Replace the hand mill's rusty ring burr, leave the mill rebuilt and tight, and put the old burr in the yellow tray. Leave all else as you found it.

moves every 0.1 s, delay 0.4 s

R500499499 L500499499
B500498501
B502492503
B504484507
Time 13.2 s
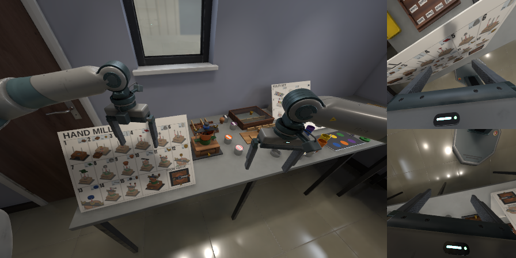C538 R568605325500600500400500510128e645549291 L445593344500600500600500491128e366538314

B506476510
B507469513
B509462516
B511455519
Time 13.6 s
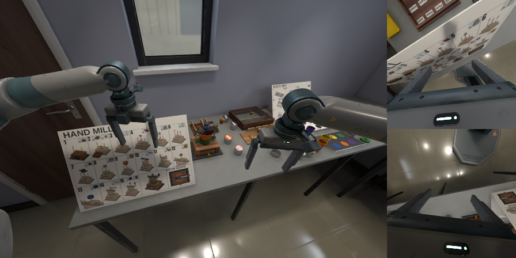C537 R569605325500600500400500510128e646550291 L445593344501600500600499491128e367538314

B513449521
B514445523
B515441525
B516437527
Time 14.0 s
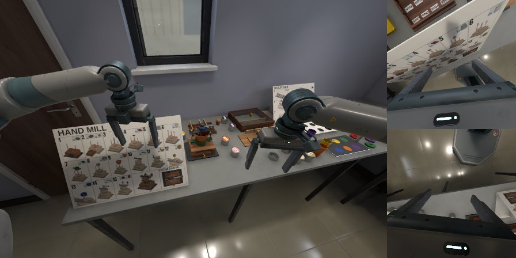C537 R569605325500600500400500510128e644550290 L445593344500600500600500491128e365538315

B517434528
B517432528
B517431529
B518431529
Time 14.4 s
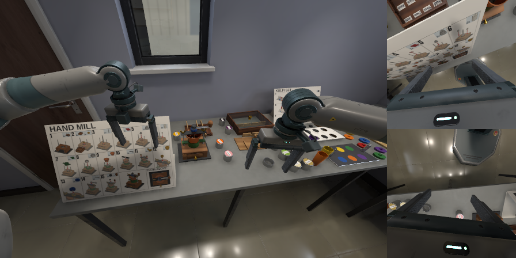C538 R568605325500600500400500510128e643550290 L445593344500600500600500491128e364538315

B518433529
B517435528
B516437526
B515441525
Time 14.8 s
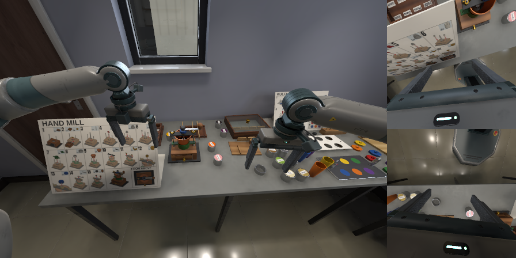C537 R568605325500600500400500510128e642550290 L445592344500600500600500491128e364538315

B513446523
B512451521
B511456518
B509463515
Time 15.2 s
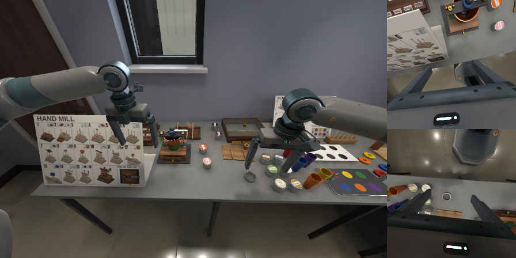C538 R568605325500600500400500510128e643550290 L445592344500600500600500491128e364538315

B507470512
B505478510
B503486507
B501494503
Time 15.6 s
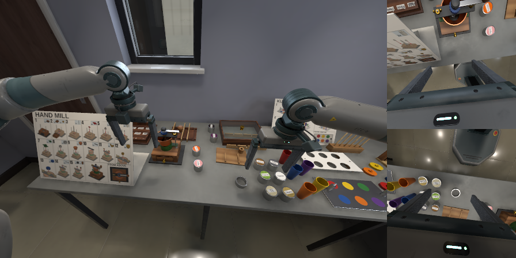C538 R568605325500600500400500510128e643549290 L445592344500600500600500491128e364537314

hold
hold
hold
hold
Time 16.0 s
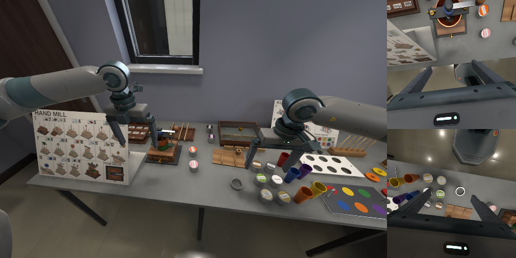C538 R568605325500600500400500510128e644549291 L445592344500600500600500491128e365537314

hold
hold
hold
R488497507495508501493 L501499506500516500500
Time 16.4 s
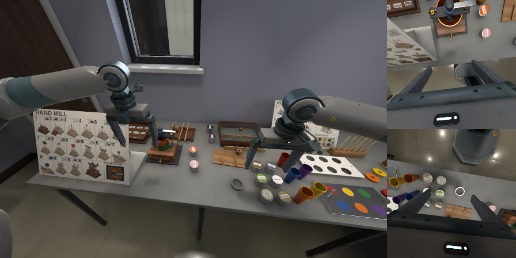C538 R568605325500600500400500510128e646549292 L445592344500600500600500491128e367537314

R475494517490517502483 L503499513500533500494
R460492528485527504500 L504500521500550500500
R450490535482533506490 L504501526500560500474
R444489538480536508500 L505500527500566500500e515505514
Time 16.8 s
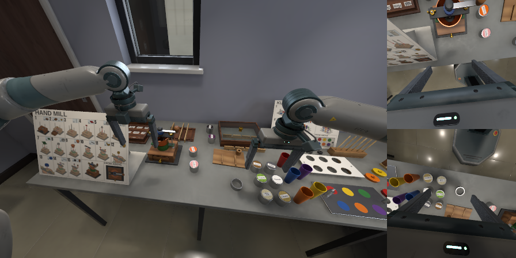C538 R568605325500600500400500510128e645549292 L445592344500600500600500490128e367538314

R441487539480538511490 L506499527500568500477
R440487540482538513500e464507530 L506499527501569500500
R439487542484538515490e469509524 L507499527501569500476
R439487544486538517500e473512519 L506500527501569500500
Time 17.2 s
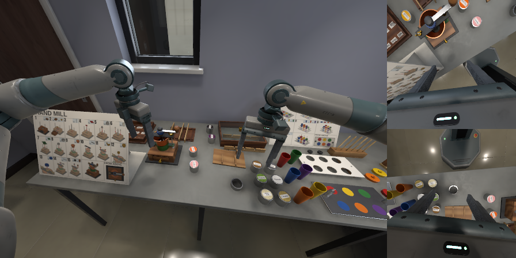C538 R556603334493598484408500538101e636549302 L446593351500600499580499440098e369540317

R438487546488538519491e479515515 L507500527501569500492
R438488547490538520500 L506501528501568500500
R438488548492537521500 L507500528501569500500
R438489548494537521491 L506501528501569500500
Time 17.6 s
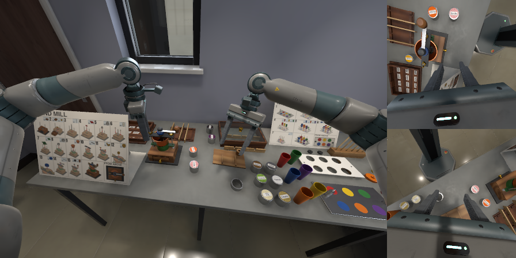C538 R536599347470591471432501573081e623551313 L448593360500600499516499401050e374541321

R438490548496536521500 L506501528501569500500e519504513
R438493546498534520493 L506502527500569500500e518505512
R440498543500530519500 L506503527500569500500e519504512
R445502536502524516500 L506504527500568500500e518505511
